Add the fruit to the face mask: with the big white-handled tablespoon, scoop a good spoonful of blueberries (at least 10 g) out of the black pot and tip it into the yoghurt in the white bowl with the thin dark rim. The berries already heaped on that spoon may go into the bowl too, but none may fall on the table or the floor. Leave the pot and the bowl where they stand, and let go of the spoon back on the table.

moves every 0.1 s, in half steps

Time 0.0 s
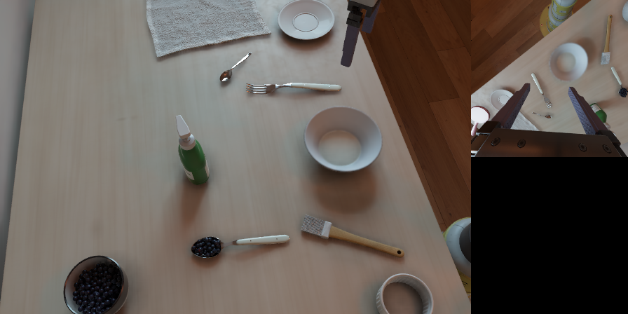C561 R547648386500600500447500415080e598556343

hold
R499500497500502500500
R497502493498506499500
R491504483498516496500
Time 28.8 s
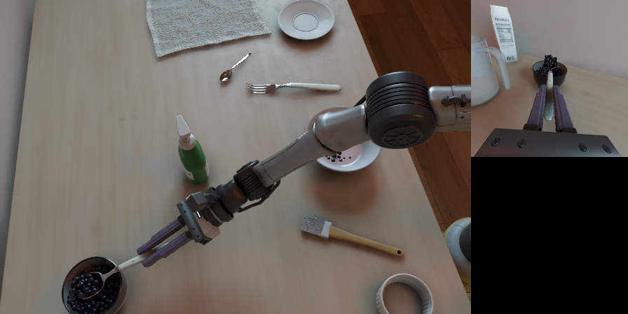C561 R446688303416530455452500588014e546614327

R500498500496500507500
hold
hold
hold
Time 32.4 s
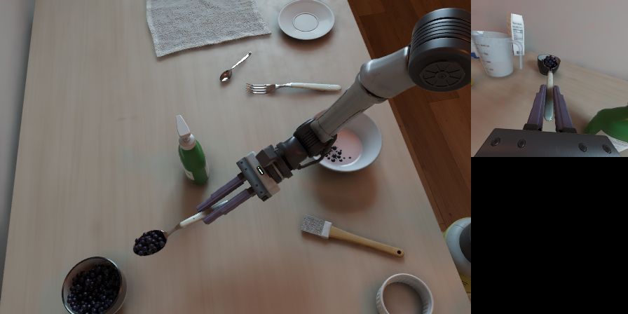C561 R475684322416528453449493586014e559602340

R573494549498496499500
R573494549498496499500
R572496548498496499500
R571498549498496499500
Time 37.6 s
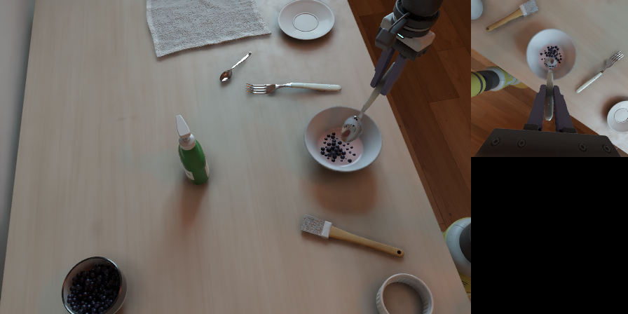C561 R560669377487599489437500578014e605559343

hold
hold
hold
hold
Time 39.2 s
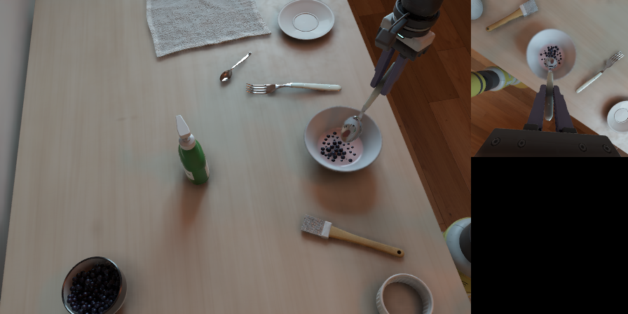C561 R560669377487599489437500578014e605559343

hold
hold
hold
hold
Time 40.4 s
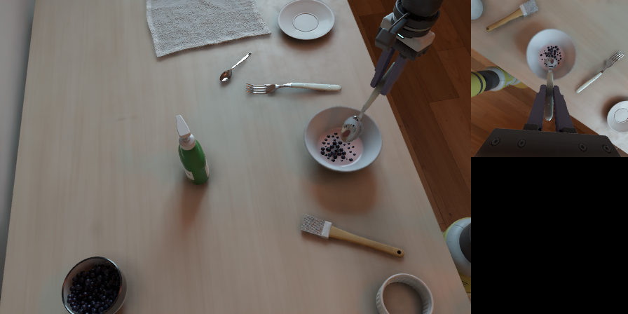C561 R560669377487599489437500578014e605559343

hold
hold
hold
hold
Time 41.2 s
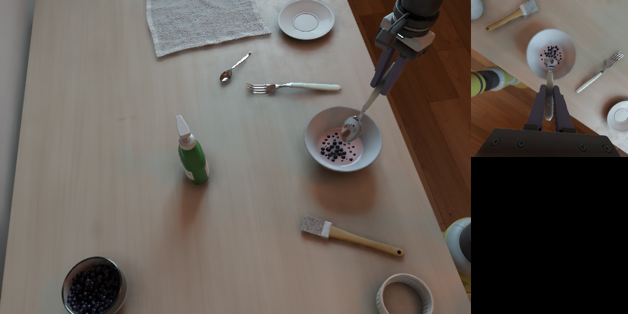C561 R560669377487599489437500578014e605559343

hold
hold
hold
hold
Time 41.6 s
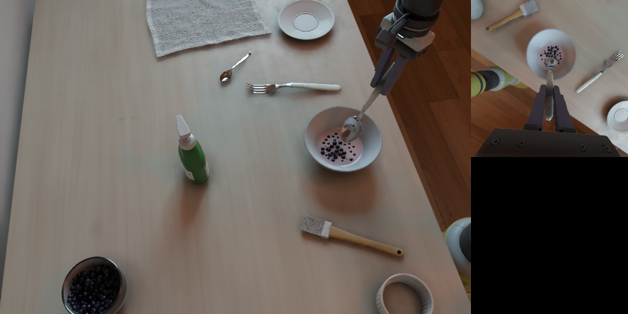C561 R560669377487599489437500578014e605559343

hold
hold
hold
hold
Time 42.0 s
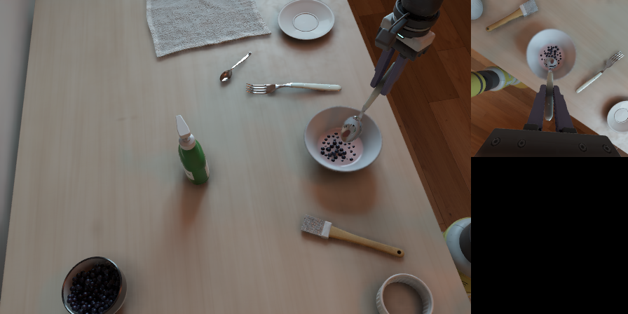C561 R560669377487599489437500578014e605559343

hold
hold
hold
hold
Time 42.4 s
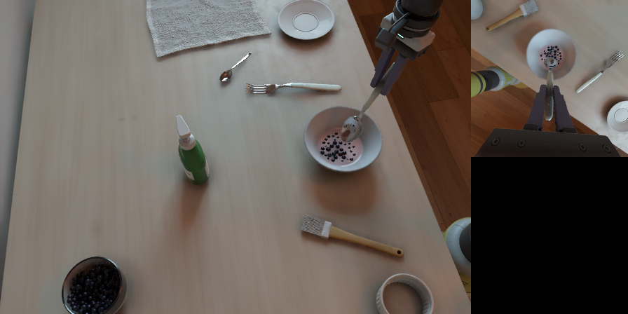C561 R560669377487599489437500578014e605559343

hold
hold
hold
hold
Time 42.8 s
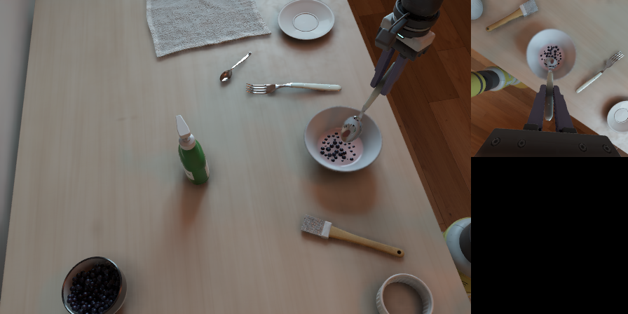C561 R560669377487599489437500578014e605559343

hold
hold
R502498501499500502500
R502498501497502505500
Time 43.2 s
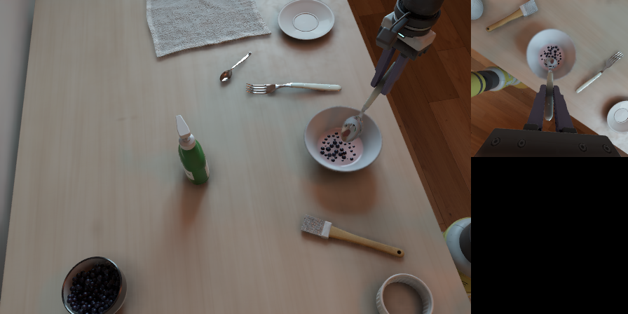C561 R560669378486598489437500578014e606559343

R503496499490502513500
R501492498483502520500
R490492489479504527500
R477498479478504529500
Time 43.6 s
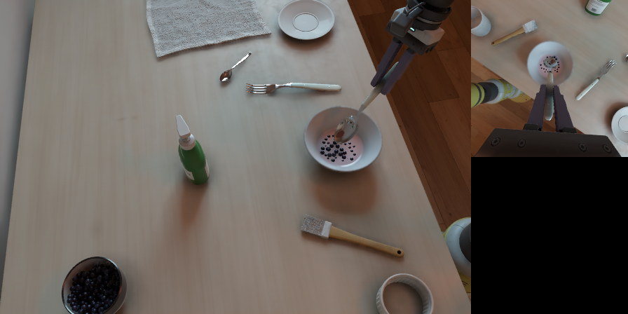C561 R559668376469592477439500579014e608560346

R460506462480506525500
R441514446484510523500
R430520435486510520500
R425524431487510518500
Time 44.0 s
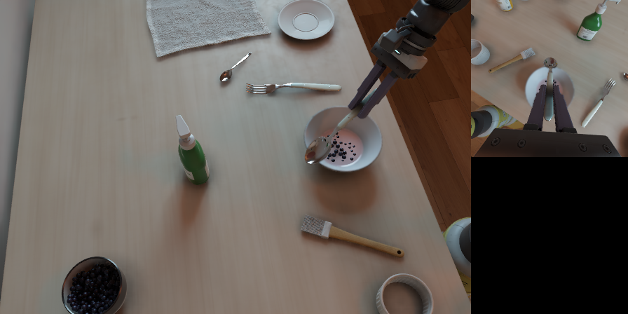C561 R545671364453583469444500583014e606563347

R421526429489512519500
R420528427489512519500
R420530427489510519500e467542480
R419532426490510520500
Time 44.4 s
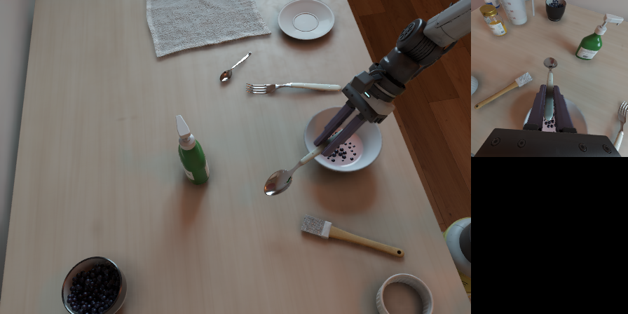C561 R528678347440572466451500587014e598570344

R419534426489512522500
R419536426489512522500
R419538426490512520500
R419540426490510520500
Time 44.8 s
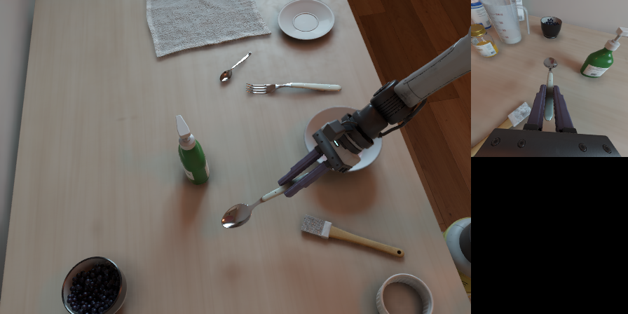C561 R509686331426560468460500592014e589583338

R420542427492510521500
R422542428492510521500e448574462
R430542435493510519500e440570464
R440544445492508516500
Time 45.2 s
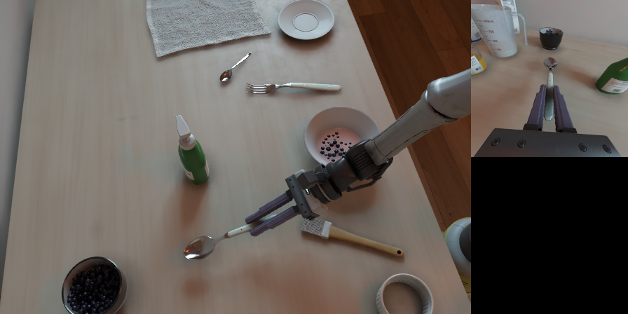C561 R493696316416546471467500594014e578599330

R456544460496506511500
R475540476498504508500
R488532488e471530494
R496520495e474514501
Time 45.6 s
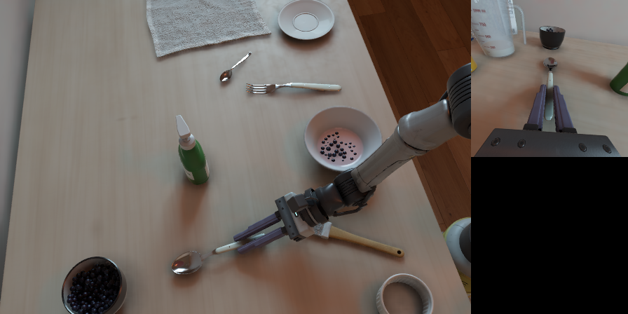C561 R488704312414542472469500595014e570610327

R499512497
R500506500
hold
hold
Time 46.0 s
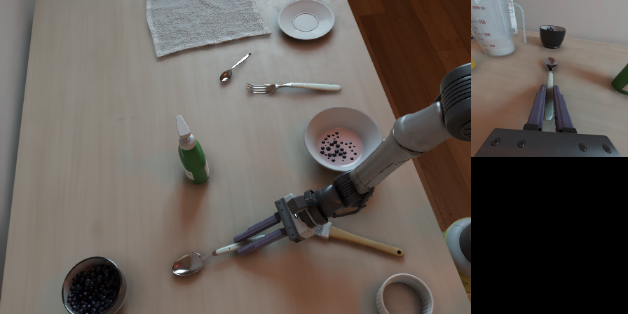C561 R488705312413541472469500595014e568611327

hold
hold
R500502500501500498518
hold
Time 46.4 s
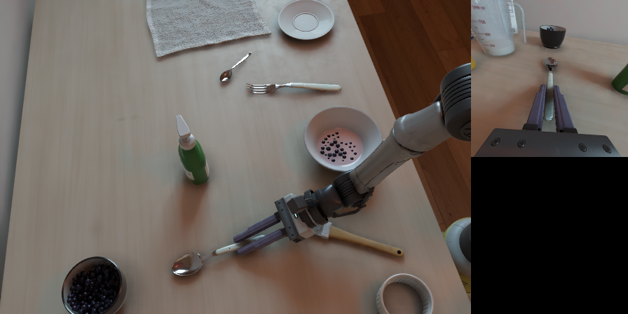C561 R488705312414542472469500595023e568611327

hold
R500498500
R500492500500500500512
R500482500499500497500
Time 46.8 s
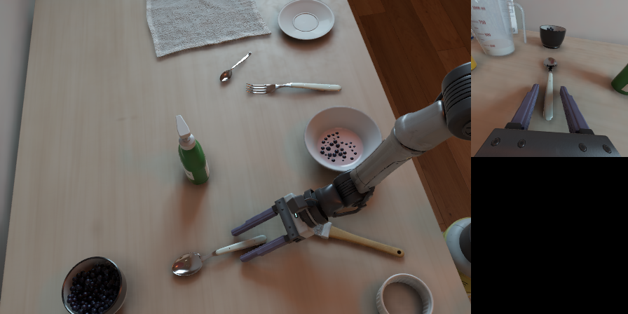C561 R488704312414542472469500595044e569610327

R500462500502500492536
R502438501504500489500
R503422499504500486500
R502414501505500484500
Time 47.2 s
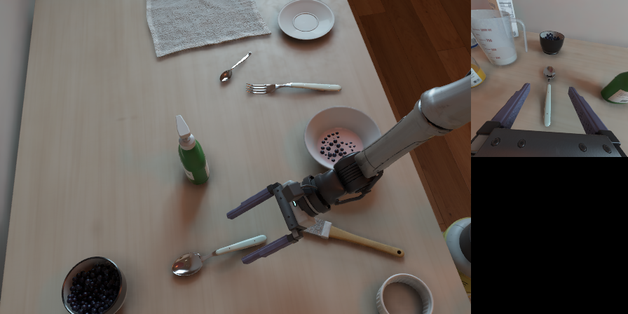C561 R489689312418551473469500595080e574596326

R502422501507500485500
R500444500504500489500
R500468500501500494500
R500488500
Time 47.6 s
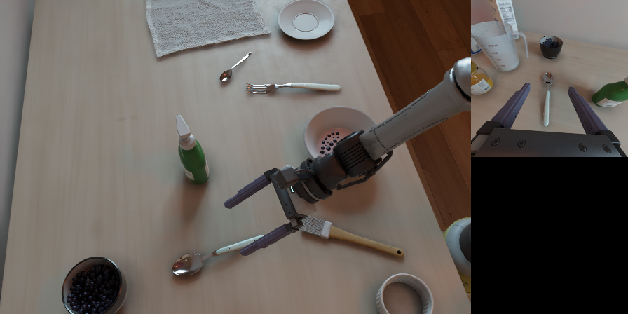C561 R489678312422557475469500595080e580584324

hold
hold
hold
hold
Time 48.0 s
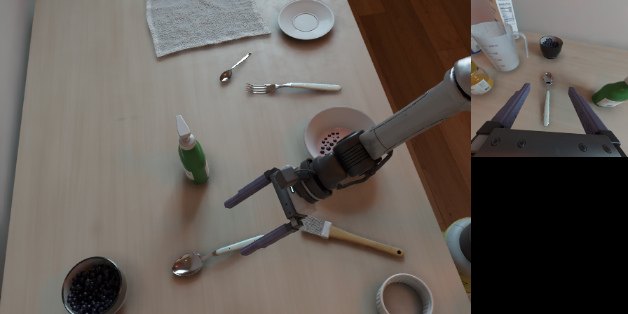C561 R489679312422557475469500595080e580584324

hold
hold
hold
hold
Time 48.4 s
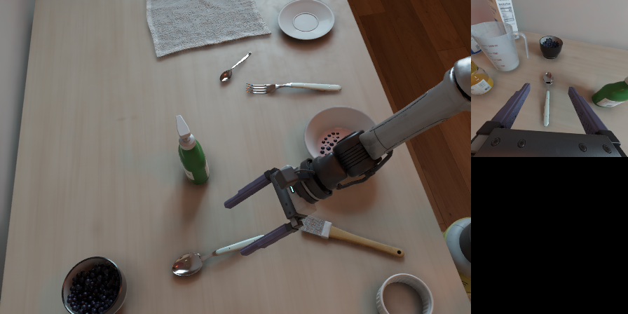C561 R489679312422557475469500595080e580584324

hold
hold
hold
hold
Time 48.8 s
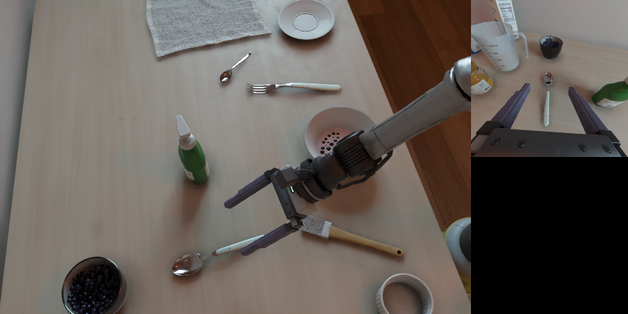C561 R489679312422557475469500595080e580584324

hold
hold
hold
hold
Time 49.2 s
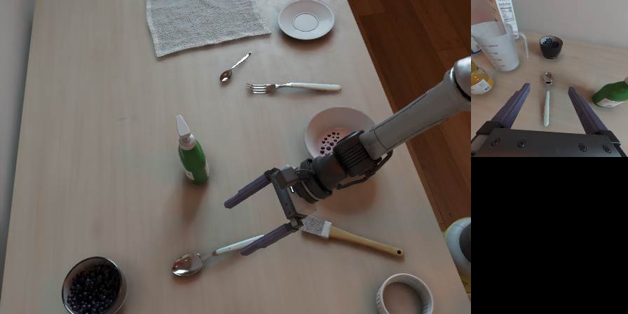C561 R489679312422557475469500595080e580584324

hold
hold
hold
hold
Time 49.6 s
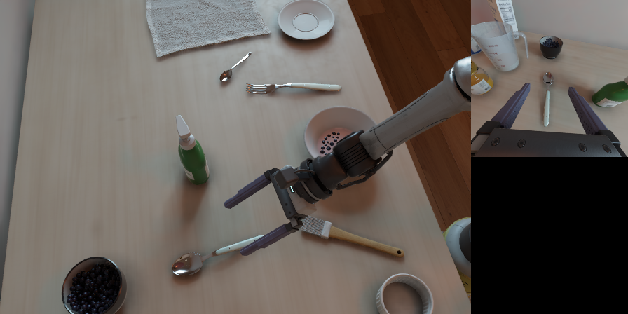C561 R489679312422557475469500595080e580584324

hold
hold
hold
hold
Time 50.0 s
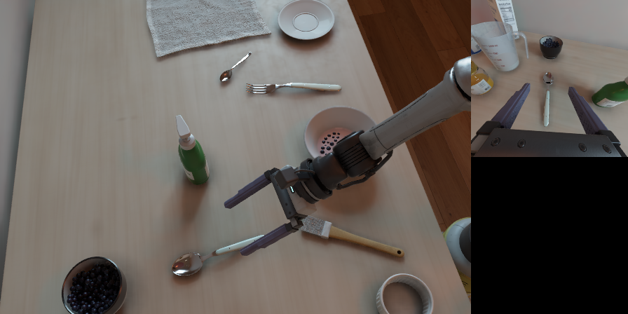C561 R489679312422557475469500595080e580584324

hold
hold
hold
hold
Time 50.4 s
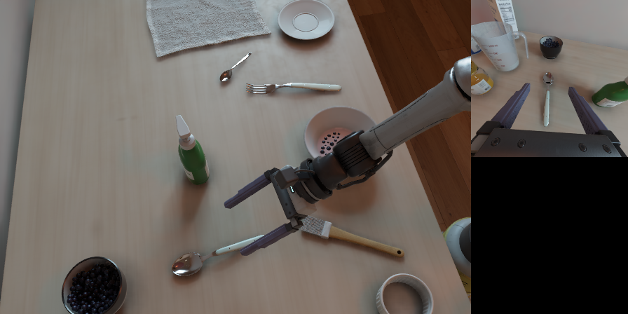C561 R489679312422557475469500595080e580584324

hold
hold
hold
hold
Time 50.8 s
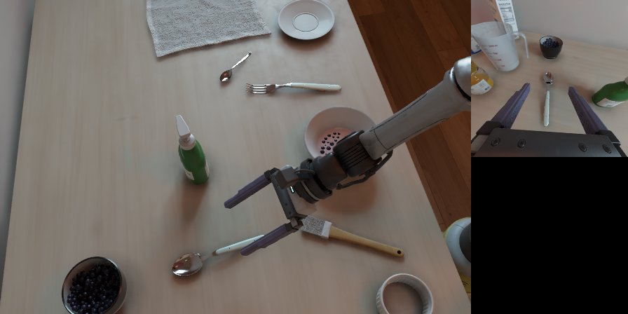C561 R489679312422557475469500595080e580584324

done
